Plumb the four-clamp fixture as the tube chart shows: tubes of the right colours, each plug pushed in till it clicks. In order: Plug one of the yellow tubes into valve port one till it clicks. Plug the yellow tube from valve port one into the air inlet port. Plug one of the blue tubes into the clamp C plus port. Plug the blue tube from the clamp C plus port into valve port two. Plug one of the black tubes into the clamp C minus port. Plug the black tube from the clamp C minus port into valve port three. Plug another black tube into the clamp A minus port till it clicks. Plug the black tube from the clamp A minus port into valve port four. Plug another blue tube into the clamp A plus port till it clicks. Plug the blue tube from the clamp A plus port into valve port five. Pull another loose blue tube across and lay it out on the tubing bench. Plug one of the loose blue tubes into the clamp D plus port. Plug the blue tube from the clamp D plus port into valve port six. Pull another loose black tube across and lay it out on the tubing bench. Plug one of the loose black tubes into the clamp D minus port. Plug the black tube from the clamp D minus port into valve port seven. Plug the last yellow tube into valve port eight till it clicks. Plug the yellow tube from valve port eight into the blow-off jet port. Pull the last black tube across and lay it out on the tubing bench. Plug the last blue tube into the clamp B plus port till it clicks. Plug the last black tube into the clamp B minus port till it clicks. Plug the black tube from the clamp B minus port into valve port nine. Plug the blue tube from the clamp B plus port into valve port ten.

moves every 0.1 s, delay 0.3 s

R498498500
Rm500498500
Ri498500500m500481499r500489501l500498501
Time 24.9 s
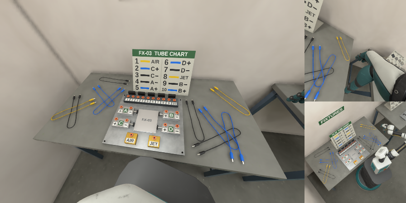C551 R621571296500600500539500592096t515488623i521606624m504606625r487607622l472604602e609504193 E523546

Ri496500500m500456485r500458494l502476507
Ri495500500m502444462r502436467l506446496
Rm502458456r503448447l507438468
Ri498500500m502481468r502475456l504461454
Rl502488462
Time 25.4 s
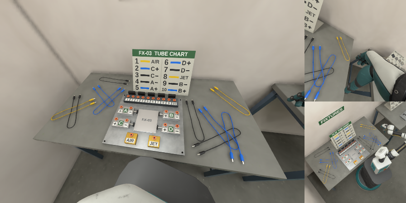C551 R621571296500600500539500592081t515488623i517606624m504562610r488564614l474578609e609504193 E523546

Rm500499494l500500484
Rm500500495r500501495l501500495
R500498500
R502497500501500499500
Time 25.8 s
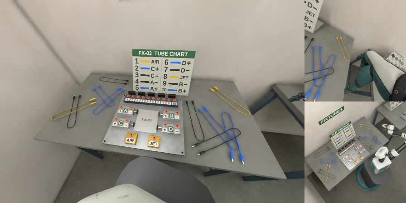C551 R621571296500600500539500592071t515488623i516605624m506543579r490539571l478539563e609504193 E523546

R506496500501500497500l500501499
R511494499502499496500
R516492499503499495500
R521491498504500493500
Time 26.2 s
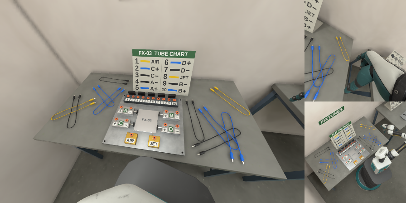C551 R622570296501600501539499592072t515488623i516605624m506543574r490540567l479539560e610505192 E523546

R525490498504500491500
R528490497504501490500
R531491495503501490500
R533492494503503490500
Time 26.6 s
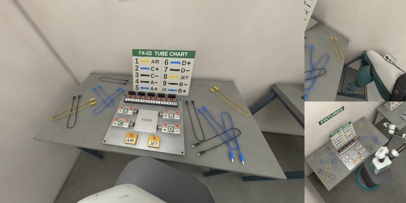C551 R631567295510599506538491592072t515488623i516605624m506543574r490540566l479539560e614516188 E523546

R534494493503504489500
R534497492502505490500
R532500492501505491500
R530503492501506491500
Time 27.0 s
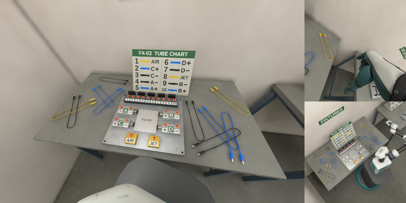C551 R644565293523597509539482591072t515488623i516605624m506543574r490540566l479539560e617528186 E523546

R526506492500506493500e502556513
R523508493499507494500e499549513
R519508493498507495500e498540515
R514510495498506496500e497537516
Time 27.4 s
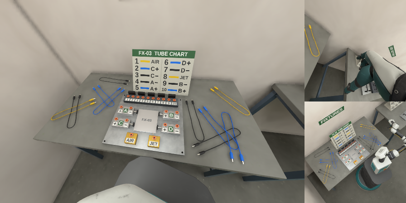C551 R659566289536593509543475587072t515488623i516605624m506543574r490540566l479539560e620554188 E523546

R511510496498505497500
R508509497498505498500
R505507498498504499500
R502505499498502500500
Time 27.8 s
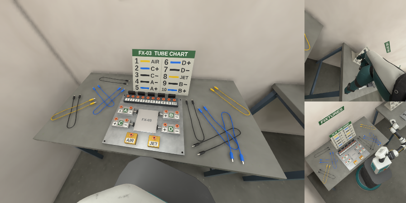C551 R666571286541591503549475583072t515488623i516605624m506543574r490540566l479539560e619568194 E523546

R501502499
R500499499499501499500
hold
hold
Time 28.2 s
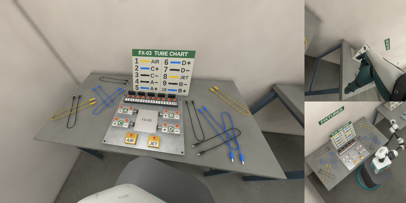C551 R668574285542591499552477582072t515488623i516605624m506543574r490540566l479539560e618575198 E523546

hold
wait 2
R498497501
R497496501
hold
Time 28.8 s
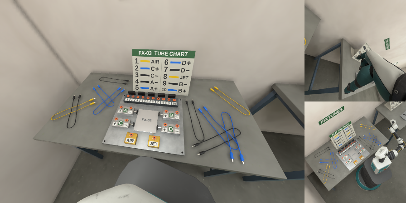C551 R668574285542591499552477582072t515488623i516605624m506543574r490540566l479539560e617576199 E523546

hold
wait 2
R498497500e502496496
Re503498497
R499497500e505502499
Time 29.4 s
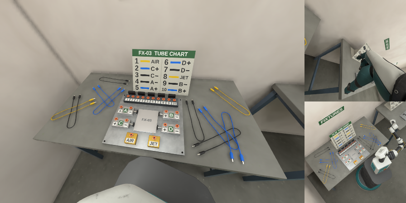C551 R668573286542591499552477582072t515488623i516605624m506543574r490540566l479539560e617577200 E523546

R499497500e506506502
Re507508504
Re507510506
Re506512508
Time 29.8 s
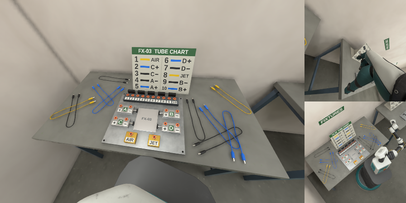C551 R667570284542591499552477582072t515488623i516605624m506543574r490540566l479539560e618574199 E523546

Re505514510
Re504514510
R498498500e504513510
R499499500e503510508
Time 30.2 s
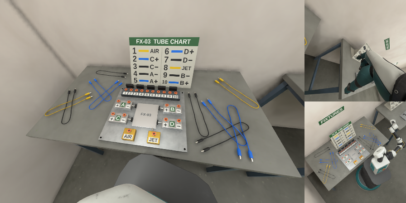C553 R666560281542591499552477582072t515488623i516605624m506543574r490540566l479539560e618569198 E523546

Re501506504
R499498500
hold
hold
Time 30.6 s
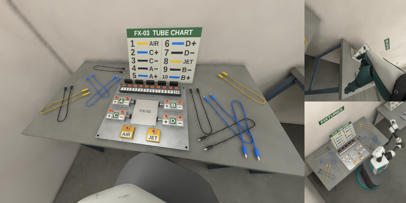C555 R664553278542591499552477582072t515488623i516605624m506543574r490540566l479539560e619568200 E523546

hold
E498500
E483501
E454502
E420504
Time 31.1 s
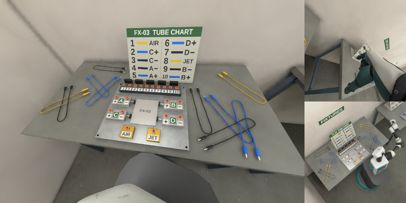C555 R664553278542591499552477582072t515488623i516605624m506543574r490540566l479539560e619568200 E523546

E391505
E374506
E372506
E386505
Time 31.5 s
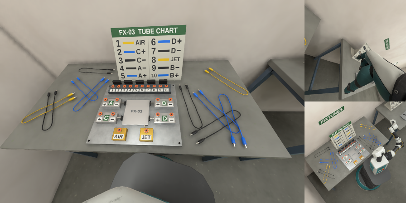C556 R655553303542591505539477589072t515488623i516605624m506543574r490540566l479539560e622568219 E514546

E415504
hold
hold
hold
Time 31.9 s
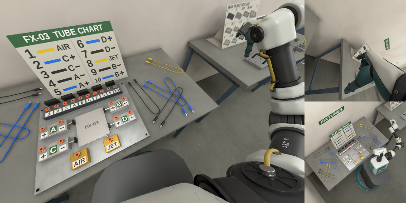C557 R596553371533591526488477597072t515488623i516605624m506543574r490540566l479539560e609567282 E483548

hold
hold
hold
hold
